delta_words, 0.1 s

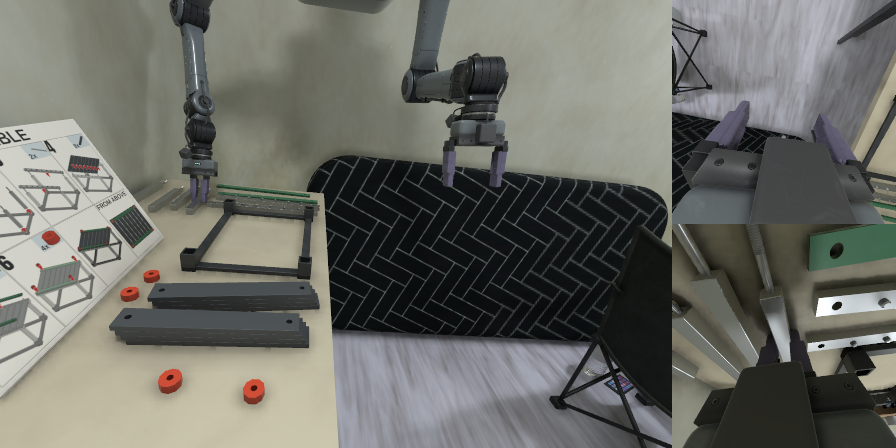R -396 365 913, 3 95 -30, 100 0 10, 19. L 311 145 632, 11 97 -20, -99 10 -5, 94. Base. Camera 381, 5 40 91, 99 -12 0

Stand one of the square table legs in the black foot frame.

R up 3 close 19 L right 0 B500500500
